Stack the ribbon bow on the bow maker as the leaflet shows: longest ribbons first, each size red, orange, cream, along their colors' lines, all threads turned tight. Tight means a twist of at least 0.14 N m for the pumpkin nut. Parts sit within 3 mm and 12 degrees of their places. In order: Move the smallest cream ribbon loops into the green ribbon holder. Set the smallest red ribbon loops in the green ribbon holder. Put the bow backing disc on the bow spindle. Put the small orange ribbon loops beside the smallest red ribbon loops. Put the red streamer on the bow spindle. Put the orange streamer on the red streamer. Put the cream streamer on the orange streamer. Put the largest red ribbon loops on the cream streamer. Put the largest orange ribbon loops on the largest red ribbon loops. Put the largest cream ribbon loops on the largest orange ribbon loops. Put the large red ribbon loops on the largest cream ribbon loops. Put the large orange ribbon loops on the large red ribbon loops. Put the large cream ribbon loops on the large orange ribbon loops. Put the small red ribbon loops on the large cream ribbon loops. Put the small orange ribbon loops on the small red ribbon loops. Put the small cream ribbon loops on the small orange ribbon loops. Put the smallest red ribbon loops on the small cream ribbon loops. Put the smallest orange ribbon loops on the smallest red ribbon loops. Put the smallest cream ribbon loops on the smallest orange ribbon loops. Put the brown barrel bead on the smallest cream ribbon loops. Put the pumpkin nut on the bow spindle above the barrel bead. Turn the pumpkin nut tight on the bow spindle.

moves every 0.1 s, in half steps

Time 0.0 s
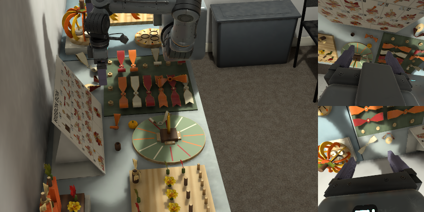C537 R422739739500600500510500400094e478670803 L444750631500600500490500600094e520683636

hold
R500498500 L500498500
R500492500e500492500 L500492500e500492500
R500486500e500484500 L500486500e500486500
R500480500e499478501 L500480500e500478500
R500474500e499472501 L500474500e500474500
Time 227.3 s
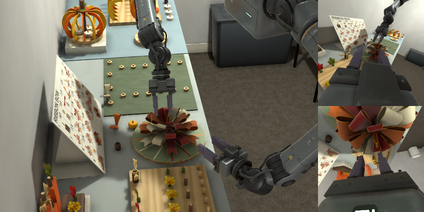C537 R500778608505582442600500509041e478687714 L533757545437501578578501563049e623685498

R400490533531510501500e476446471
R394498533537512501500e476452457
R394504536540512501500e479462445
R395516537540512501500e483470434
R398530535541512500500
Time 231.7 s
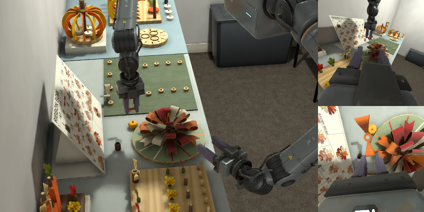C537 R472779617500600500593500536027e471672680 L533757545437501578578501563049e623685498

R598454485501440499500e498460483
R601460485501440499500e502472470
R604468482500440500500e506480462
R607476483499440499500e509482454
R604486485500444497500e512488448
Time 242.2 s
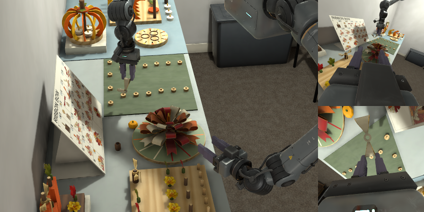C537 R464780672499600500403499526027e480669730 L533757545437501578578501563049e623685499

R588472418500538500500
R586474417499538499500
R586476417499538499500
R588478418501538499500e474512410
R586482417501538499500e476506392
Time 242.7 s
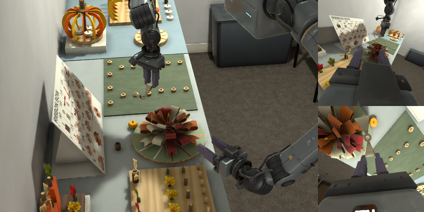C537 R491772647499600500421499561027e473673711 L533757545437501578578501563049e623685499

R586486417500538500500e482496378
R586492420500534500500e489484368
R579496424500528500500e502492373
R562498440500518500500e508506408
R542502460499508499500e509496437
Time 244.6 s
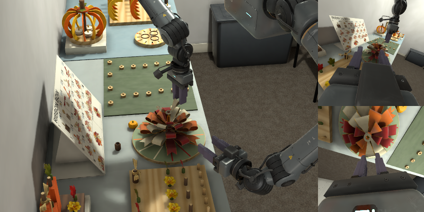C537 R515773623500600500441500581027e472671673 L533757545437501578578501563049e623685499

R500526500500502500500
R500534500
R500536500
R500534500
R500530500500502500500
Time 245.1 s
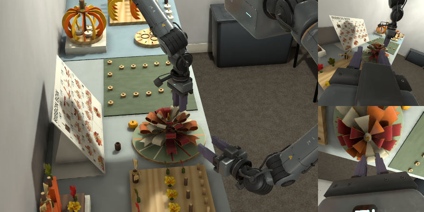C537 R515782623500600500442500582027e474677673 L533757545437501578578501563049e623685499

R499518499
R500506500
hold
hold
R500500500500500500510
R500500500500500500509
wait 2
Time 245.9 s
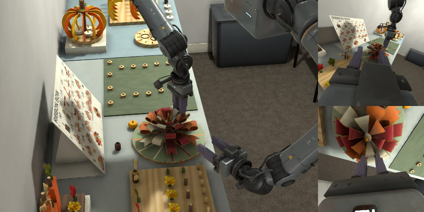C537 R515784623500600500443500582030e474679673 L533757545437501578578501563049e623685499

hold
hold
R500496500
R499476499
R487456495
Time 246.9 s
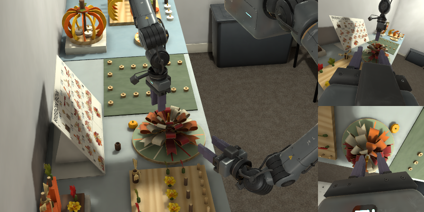C537 R492774615500600500449500586036e472669675 L533757545437501578578501563049e623685499

R384506458500514500500
R391526462500514500500
R401550464500514500500
R418574470500514500500
R436584475499512501500
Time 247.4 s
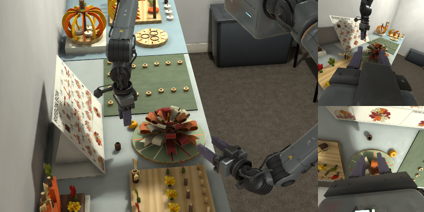C537 R463785604501600501461500592036e476676665 L533757545437501578578501563049e623685499

R458574484500508503500
R473552492500504503500
R487526495
R496508498
hold
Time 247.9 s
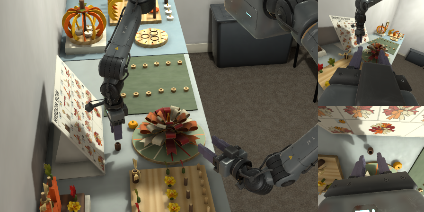C537 R456796602500600500465500594036e481684657 L533757545437501578578501563049e623685499

hold
hold
hold
R500518500500492500500
R501538499499484499500
R503546497499486499500
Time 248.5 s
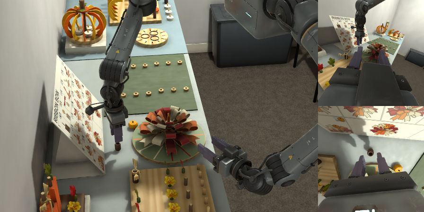C537 R456800602501600500459500591036e483687655 L533757545437501578578501563049e623685499

R499542499499492501500
R500536500
R500528500
R500516500
hold
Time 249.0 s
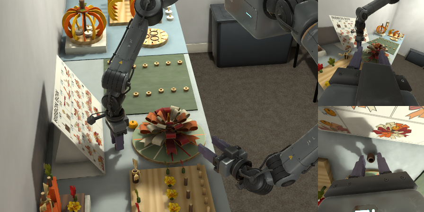C537 R456809602500600499456501590036e488693651 L533757545437501578578501563049e623685499

hold
hold
R500500500500500500481
R500500500
hold
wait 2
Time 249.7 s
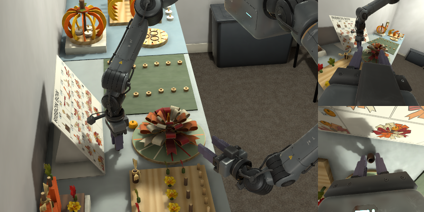C537 R456809602500600499456500590028e488693651 L533757545437501578578501563049e623685499

hold
R500496500
R500480500
R503460500
R520438506
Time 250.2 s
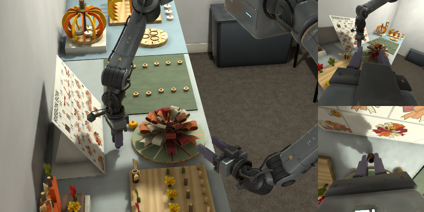C537 R456805602500600499456500590022e484690654 L533757545437501578578501563049e623685499

R542422513501504499500e453434552
R556416519501508499500
R569418521501510499500
R576422523501510499500
R581428523501512499500
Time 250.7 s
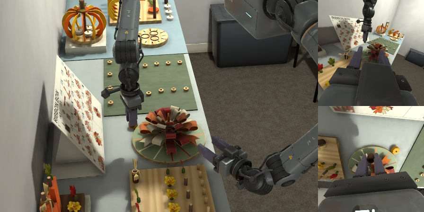C537 R473782606499600500462500593022e474674669 L533757545437501578578501563049e623685499

R588438524500512497500
R594450527500510497500e492480524
R595464529501510499500e497488508
R591478527501510499500e500498500
R573492522501506499500
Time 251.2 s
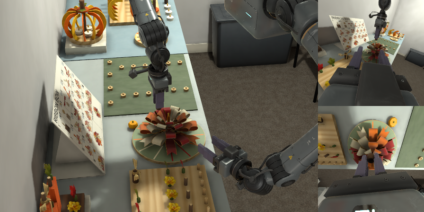C537 R498770614500600500472500596022e472669675 L533757545437501578578501563049e623685499

R549498514
R524500505
hold
R500500500
hold
hold
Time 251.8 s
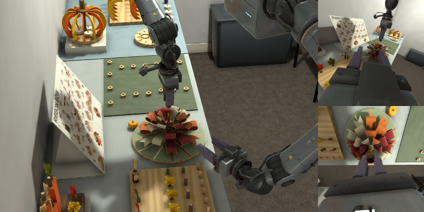C537 R504769616500600500473500596022e472670674 L533757545437501578578501563049e623685499

hold
hold
R500520500
R500538500
R500540500
R500534500
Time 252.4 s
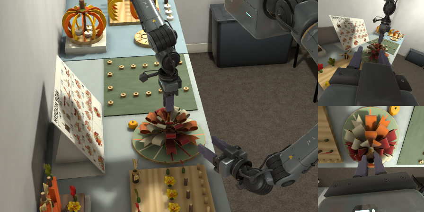C537 R504776616500600500473500596022e473674674 L533757545437501578578501563049e623685499

R500530500
R500528500
R500526500
R501528499
R500528500
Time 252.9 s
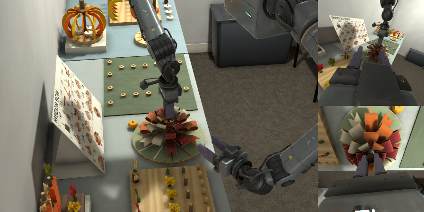C537 R504785615500600500473500596022e474680673 L533757545437501578578501563049e623685499

R500526500
R500516500
hold
hold
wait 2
R500498500500502500510
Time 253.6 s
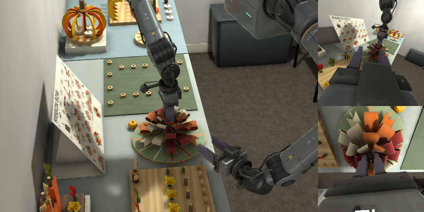C537 R504787615500600500473500596022e475682673 L533757545437501578578501563049e623685499

R500498500500502500505
hold
hold
hold
hold
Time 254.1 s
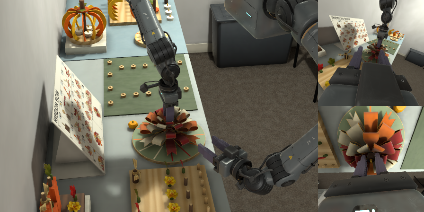C537 R504787615500600500473500596027e475682673 L533757545437501578578501563049e623685499

hold
hold
R499490501
R499470501
R481458509500504500500
R449462528500514500500
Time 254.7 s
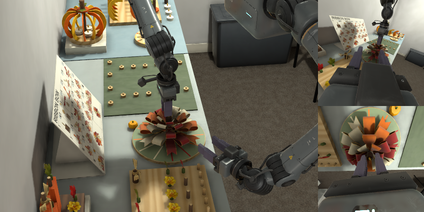C537 R501780617500600500476500597027e473678675 L533757545437501578578501563049e623685499

R422474542500526500500e484468565
R409490549500538500500e489478568
R408514550500544500500e496498564
R413542548500544500500e502516552
R428566540500544500500
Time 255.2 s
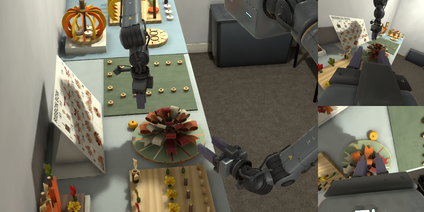C537 R477784630500600500514500599027e471675692 L533757545437501578578501563049e623685499

R445580529501542501500
R462574521500534503500
R477554513499518501500
R486532508500508500500
R494514500
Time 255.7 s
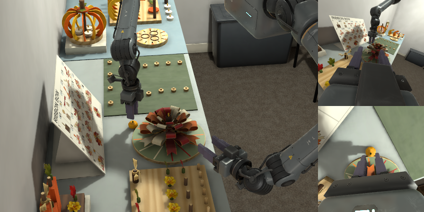C537 R469799635500600500535500594027e474685694 L533757545437501578578501563049e623685499

R499502499
hold
hold
hold
R500500500500500500525
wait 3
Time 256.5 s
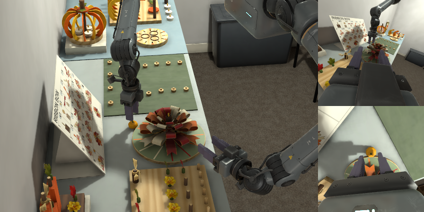C537 R469800635500600500535500594048e474686694 L533757545437501578578501563049e623685499

hold
hold
R500510500500496500500
R501526499499488501500
R503538500499486501500
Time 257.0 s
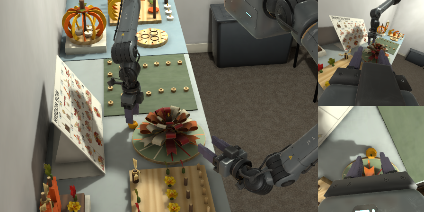C537 R469802635500600500531500595052e474687693 L533757545437501578578501563049e623685499

R501542501500488500500
R500538500
R501532499500498500500
R500522500
hold
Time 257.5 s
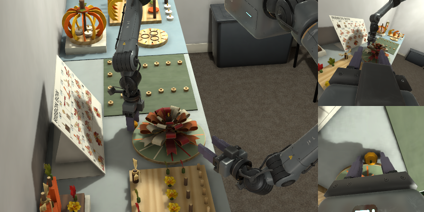C537 R469812635500600500526500597052e477692689 L533757545437501578578501563049e623685499

hold
hold
hold
R500500500500500500481
hold
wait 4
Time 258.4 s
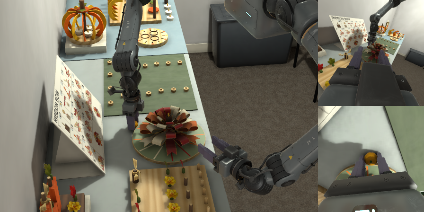C537 R469812635500600500526500597036e477692690 L533757545437501578578501563049e623685499

hold
hold
R501488499
R501466499e488474508
R503446497500490500500
R510434493500470500500
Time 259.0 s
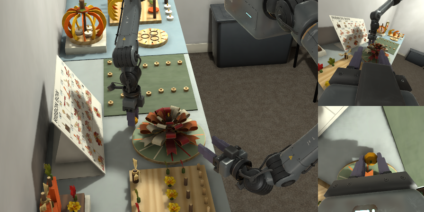C537 R469805635499600500522500597036e475687691 L533757545437501578578501563049e623685498

R514438492500454500500
R513454493501442499500
R513464493501436499500
R514466492500436500500
R514466492500438500500e492458488
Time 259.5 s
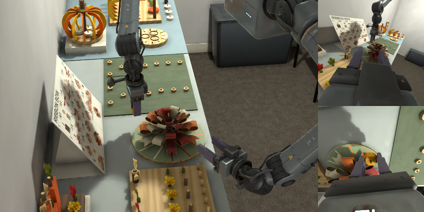C537 R473792632500600500468500595036e471676691 L533757545437501578578501563049e623685498

R514466492500438500500
R516466491500436500500
R520470489500436500500
R522472488501436499500e497476491
R522470488501436499500e499486496
